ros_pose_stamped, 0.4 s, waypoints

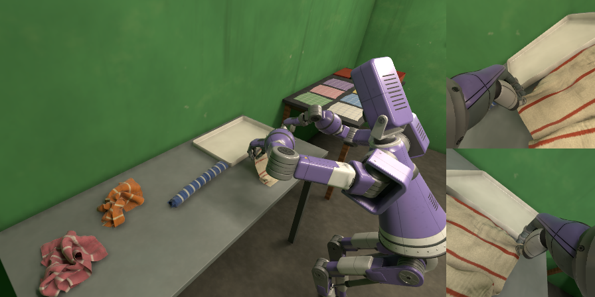R 578 -172 937, 11 0 -99, 99 0 11, 0, tips 15 44 122, 21 57 124, 4 55 124, -13 53 122. L 577 121 939, 11 0 -99, -99 0 -11, 0, tips 16 -42 123, 21 -57 125, 4 -56 125, -12 -52 122. Base. Camera 20 1061 1702, 53 -64 -56, -75 -66 5
right_pose: {position: {x: 0.5784, y: -0.1720, z: 0.9371}, orientation: {x: 0.706, y: 0.706, z: 0.040, w: 0.040}}
right_gripper: {position: 0.0000}
right_thumb: {thumb_x: 0.0153, thumb_y: 0.0443, thumb_z: 0.1220}
right_index: {index_x: 0.0207, index_y: 0.0570, index_z: 0.1245}
right_middle: {middle_x: 0.0037, middle_y: 0.0550, middle_z: 0.1238}
right_ring: {ring_x: -0.0129, ring_y: 0.0534, ring_z: 0.1218}
left_pose: {position: {x: 0.5767, y: 0.1215, z: 0.9387}, orientation: {x: -0.706, y: 0.706, z: -0.038, w: 0.039}}
left_gripper: {position: 0.0000}
left_thumb: {thumb_x: 0.0162, thumb_y: -0.0421, thumb_z: 0.1229}
left_index: {index_x: 0.0213, index_y: -0.0569, index_z: 0.1254}
left_middle: {middle_x: 0.0038, middle_y: -0.0559, middle_z: 0.1246}
left_ring: {ring_x: -0.0123, ring_y: -0.0522, ring_z: 0.1217}
base: {forward: 0.0000, left: 0.0000, turn_left: 0.000}

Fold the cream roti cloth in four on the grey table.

right_pose: {position: {x: 0.5900, y: -0.1721, z: 1.0050}, orientation: {x: 0.701, y: 0.701, z: 0.094, w: 0.093}}
right_thumb: {thumb_x: 0.0165, thumb_y: 0.0529, thumb_z: 0.1187}
right_index: {index_x: 0.0206, index_y: 0.0490, index_z: 0.1214}
right_middle: {middle_x: 0.0047, middle_y: 0.0530, middle_z: 0.1227}
right_ring: {ring_x: -0.0129, ring_y: 0.0533, ring_z: 0.1218}
left_pose: {position: {x: 0.5893, y: 0.1213, z: 1.0052}, orientation: {x: -0.701, y: 0.701, z: -0.092, w: 0.092}}
left_thumb: {thumb_x: 0.0169, thumb_y: -0.0536, thumb_z: 0.1185}
left_index: {index_x: 0.0206, index_y: -0.0474, index_z: 0.1220}
left_middle: {middle_x: 0.0039, middle_y: -0.0525, middle_z: 0.1231}
left_ring: {ring_x: -0.0123, ring_y: -0.0514, ring_z: 0.1217}
base: {forward: 0.0000, left: 0.0001, turn_left: 0.000}
